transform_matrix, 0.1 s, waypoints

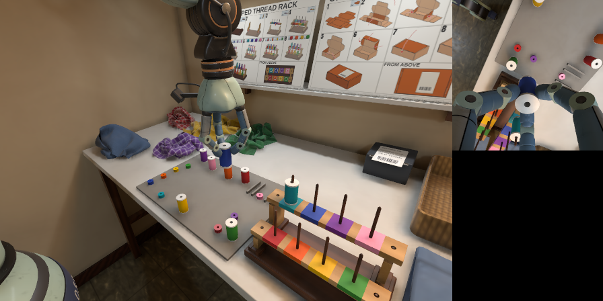R 407 -118 1013, 0 1 -100, 100 0 0, 22, tips 0 -19 146, 16 10 146, -18 10 146. Base. Camera 108 -431 1228, 62 64 -46, 69 -72 -8
matrix: -0.003 1.000 0.000 0.407 1.000 0.003 0.006 -0.118 0.006 0.000 -1.000 1.013; gripper: 0.022; thumb: 0.000 -0.019 0.146; index: 0.016 0.010 0.146; middle: -0.018 0.010 0.146
base: 0.000 0.000 0.000

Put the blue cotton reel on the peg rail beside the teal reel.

matrix: -0.002 1.000 -0.001 0.421 1.000 0.002 -0.001 -0.167 -0.001 -0.001 -1.000 1.025; gripper: 0.008; thumb: 0.000 -0.012 0.143; index: 0.006 0.004 0.141; middle: -0.008 0.004 0.141
